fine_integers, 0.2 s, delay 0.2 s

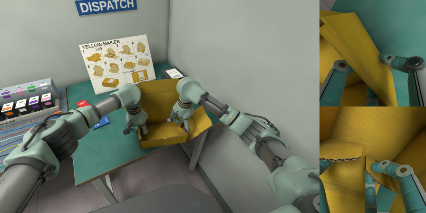R 544 -276 844, 14 -2 -99, 99 -4 15, 41, tips 0 -71 147, 7 1 141, -6 -3 140. L 560 -81 828, -2 -11 -99, 12 99 -11, 7, tips 0 20 144, 5 -5 142, -6 -5 142. Base. Head -18 44. Camera 104 -27 1430, 68 -22 -69, -31 -95 0
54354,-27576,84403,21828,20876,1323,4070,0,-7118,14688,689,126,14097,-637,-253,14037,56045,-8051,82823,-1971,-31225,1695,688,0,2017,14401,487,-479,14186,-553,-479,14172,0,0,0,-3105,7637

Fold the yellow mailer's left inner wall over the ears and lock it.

54303,-27491,84007,21845,20872,1272,2536,0,-7137,14685,-360,-164,13576,386,-70,13652,56131,-7589,82841,-1984,-31087,2788,1109,0,-201,13296,-1714,1008,12291,1647,1001,12330,-1,-7,4,-3105,7637
